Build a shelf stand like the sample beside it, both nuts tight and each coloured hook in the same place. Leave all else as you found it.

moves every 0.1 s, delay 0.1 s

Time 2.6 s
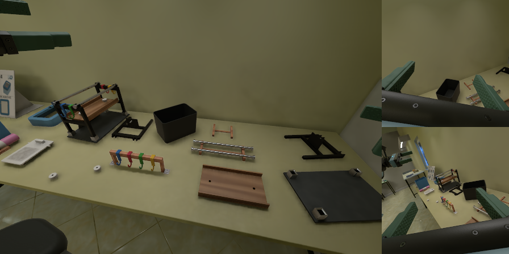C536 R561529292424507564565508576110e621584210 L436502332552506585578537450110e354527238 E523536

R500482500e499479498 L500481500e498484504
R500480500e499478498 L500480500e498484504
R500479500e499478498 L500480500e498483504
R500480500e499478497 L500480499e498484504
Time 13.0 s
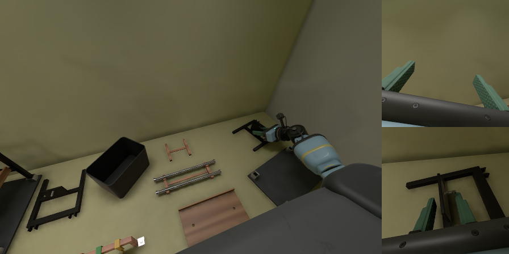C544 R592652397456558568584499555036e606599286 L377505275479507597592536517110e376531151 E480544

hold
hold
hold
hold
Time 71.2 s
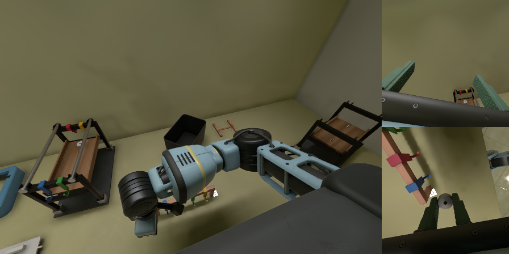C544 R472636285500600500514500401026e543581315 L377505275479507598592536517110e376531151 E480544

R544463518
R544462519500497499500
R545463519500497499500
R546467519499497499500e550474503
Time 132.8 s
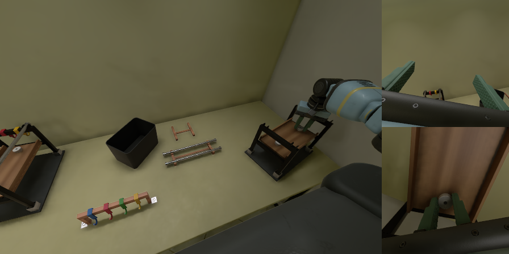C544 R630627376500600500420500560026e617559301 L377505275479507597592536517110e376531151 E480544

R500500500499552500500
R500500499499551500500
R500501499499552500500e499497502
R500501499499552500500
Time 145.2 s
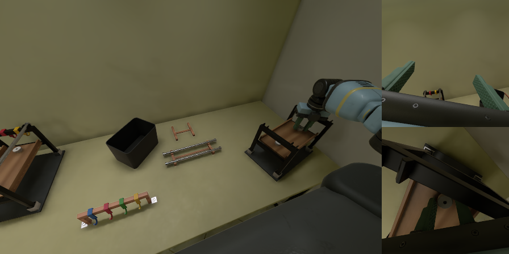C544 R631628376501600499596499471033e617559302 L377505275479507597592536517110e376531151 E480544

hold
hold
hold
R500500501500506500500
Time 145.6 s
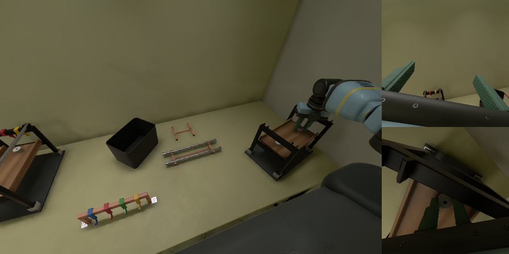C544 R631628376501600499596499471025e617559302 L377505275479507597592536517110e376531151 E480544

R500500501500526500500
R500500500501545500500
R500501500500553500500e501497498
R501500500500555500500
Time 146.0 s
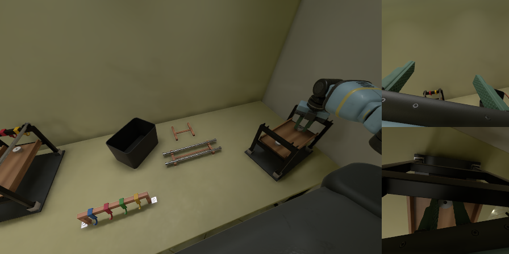C544 R631628376500600500573500431025e617560302 L377505275479507597592536517110e376531151 E480544

R501500500500555500500
R501501500500554500500
R500501500499555500500
R500501499499555499500
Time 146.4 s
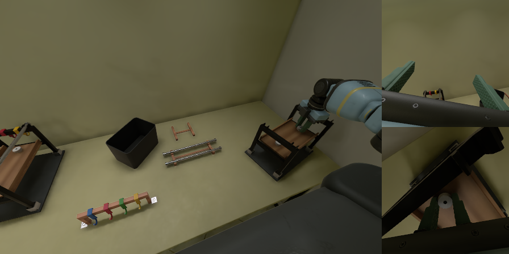C544 R631627377500600500498500400025e617559302 L377505275479507597592536517110e376531151 E480544

R500501499499555499500
R501501499499555500500e499498501
R500501499499555500500
R500501499499555500500
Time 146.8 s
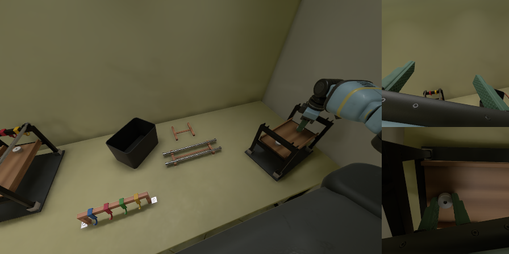C544 R631627377500600501424501435025e617559302 L377505275479507597592536517110e376531151 E480544

R500501499499555500500
R500501499498555501500
R500501499499555501500
R499501499499554501500e498498502
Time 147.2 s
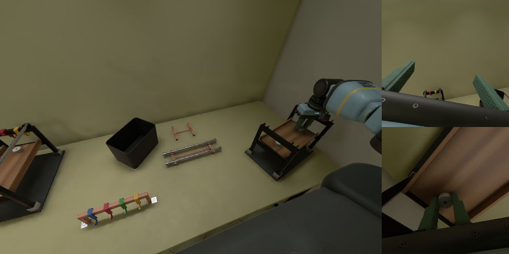C544 R631627377501600501401501513025e617560302 L377505275479507597592536517110e376531151 E480544

R499501499499554501500
R499501499499555501500
R499501499499555501500
R499501499499555501500
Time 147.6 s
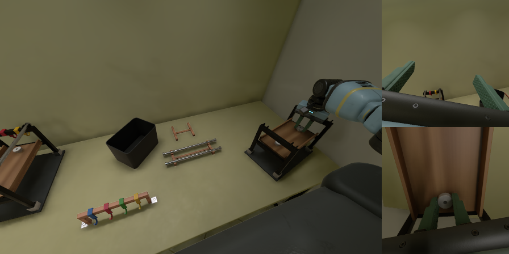C544 R631628377501600500442500582025e617560302 L377505275479507597592536517110e376531151 E480544

R499501500500555501500
R499501500500555501500
R499501500500554501500e500498501
R499501500500555501500
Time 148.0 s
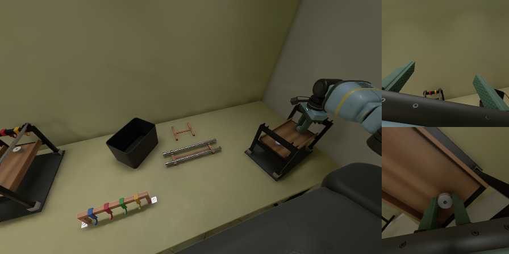C544 R631628377501600500522500598025e616560302 L377505275479507597592536517110e376531151 E480544

R499501501501555501500
R499501501501555501500
R500501501501554501500
R500501501501549501500
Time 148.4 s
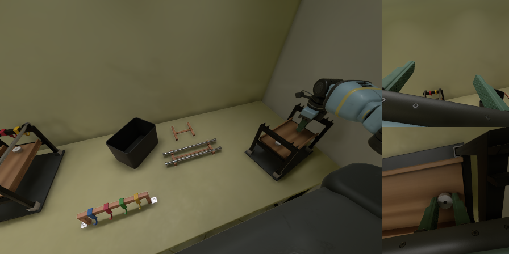C544 R631628376501600499587500549025e617560302 L377505275479507597592536517110e376531151 E480544

R500501501501530500500
hold
hold
R500501501500500501510
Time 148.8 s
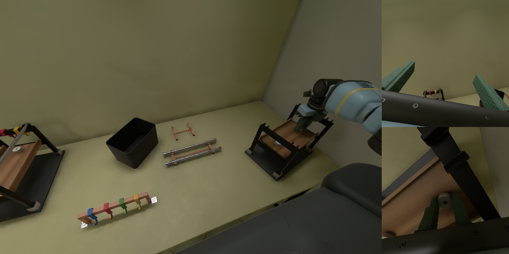C544 R631628376501600499599499515025e617560302 L377505275479507597592536517110e376531151 E480544

R500501501500500501508
R500501501501499500500
R500500500501485500500
R500499500500463500500e500496500
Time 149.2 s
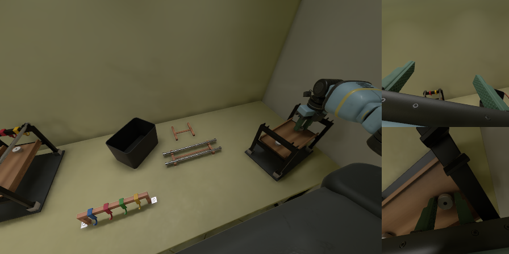C544 R631628376500600500598500518033e616560302 L377505275479507597592536517110e376531151 E480544

R500499500500449500500
R500500500500446500500
R501501500500446500500
R500500500500445500500
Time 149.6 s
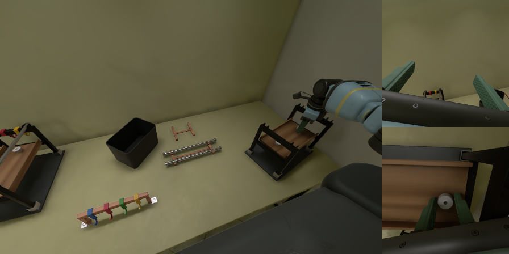C544 R631628376501600500560500580033e617560302 L377505275479507597592536517110e376531151 E480544

R500500500500445500500
R500500500500446500500
R500500500500446500500e500497502
R500500500500445500500
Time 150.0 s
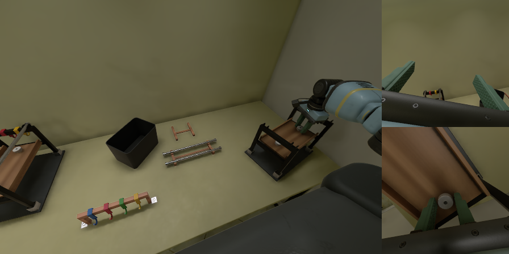C544 R631628376501600500482500598033e617560302 L377505275479507597592536517110e376531151 E480544

R500500500500445500500
R500500500499445500500
R500500500499445500500
R500500500500445500500
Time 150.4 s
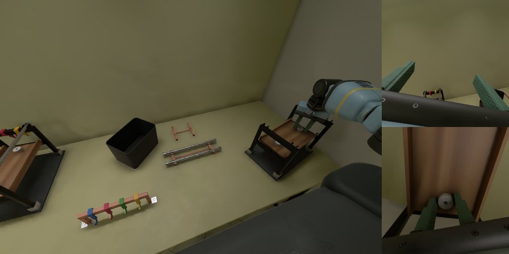C544 R631628377501600500415501552033e616560302 L377505275479507597592536517110e376531151 E480544

R500500500500445500500
R500500500500445500500e500497501
R500501500500446500500
R500500500500446500500
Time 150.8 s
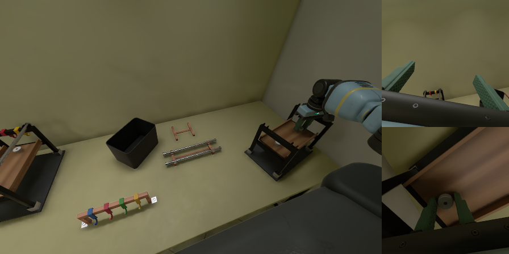C544 R631628377501600500404501472033e616560302 L377505275479507597592536517110e376531151 E480544

R500500500500445500500
R500500500500445500500
R500500500500445500500
R500500500500445500500
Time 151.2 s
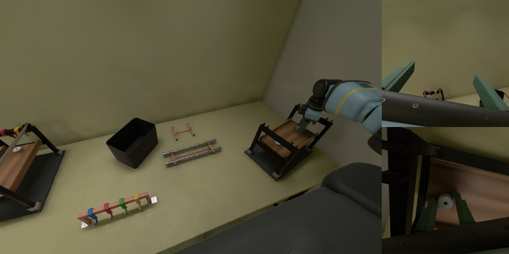C544 R631628377500600500457500410033e616560302 L377505275479507597592536517110e376531151 E480544

R500500500500446500500e501497500
R500500500500446500500
R500500500500445500500
R500500500500445500500
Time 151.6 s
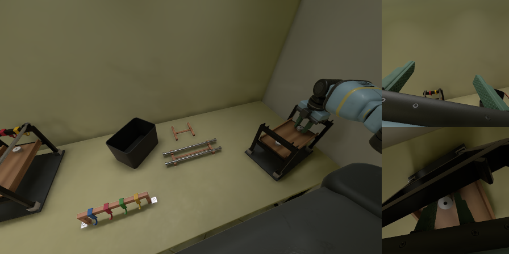C544 R631628377500600500537500407033e617559302 L377505275479507597592536517110e376531151 E480544

R500500500500445500500
R500500500500446500500
R500500500500460500500
R500500500500482500500
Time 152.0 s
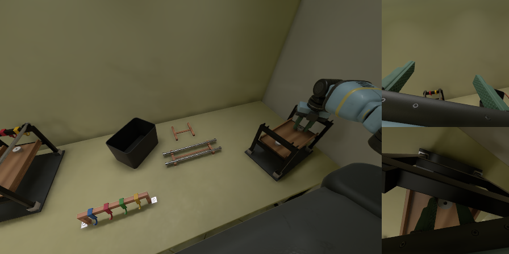C544 R631628376500600500593500462033e616560302 L377505275479507597592536517110e376531151 E480544

hold
R500500500500500500467
hold
hold
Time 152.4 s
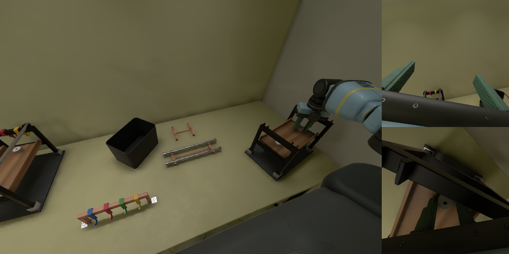C544 R631628376500600500596500470027e616560302 L377505275479507597592536517110e376531151 E480544

hold
hold
R500500500500515500500
R500500500500537500500e500497501
R500500500500551500500
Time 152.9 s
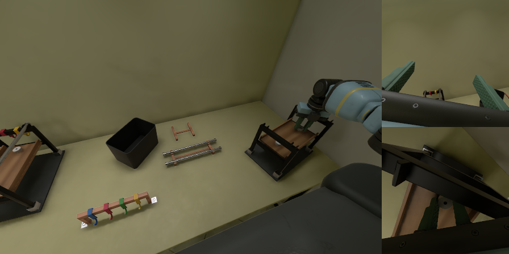C544 R631628376500600500592500462025e616560302 L377505275479507597592536517110e376531151 E480544

R501500500500554500500
R501500500500554499500
R500500500500555499500
R500500500499555500500
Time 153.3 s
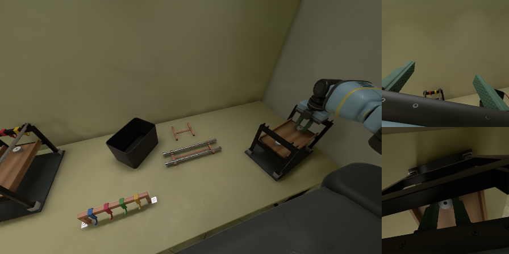C544 R631628377500600500538500407025e617560302 L377505275479507597592536517110e376531151 E480544

R501500500499555500500e498498502
R500501500499555499500
R500501500499555500500
R500501500499555500500
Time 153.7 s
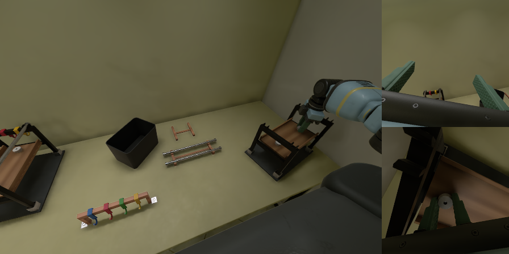C544 R631628377500600500456500410025e617559302 L377505275479507597592536517110e376531151 E480544

R500501499499555500500
R500501499499554500500
R500501499499554500500
R500501500499555500500e498498501
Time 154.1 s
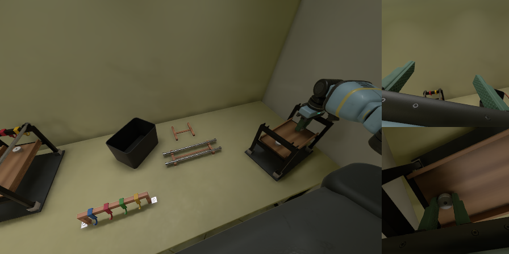C544 R631628377500600500404501471025e617560302 L377505275479507597592536517110e376531151 E480544

R500501500499555500500
R500501500500555501500
R500501500500555501500
R500501500500555501500
